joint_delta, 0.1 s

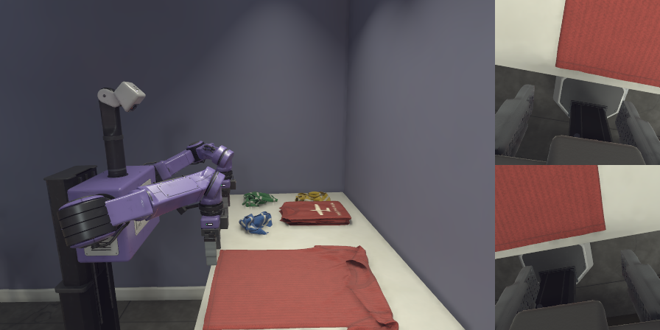R joints 133 61 61 123 -34 -107 90, 405 -223 1014, 0 0 -100, 0 -100 0, 85. L joints 114 54 82 122 -35 -113 105, 403 167 1013, 0 0 -100, 1 -100 0, 85. Torso joints 705. Base. Camera 541 -1090 1456, -3 98 -21, 100 3 -3

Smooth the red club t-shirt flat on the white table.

R498499500498499501498500 L499498500498499500499500 B502500498
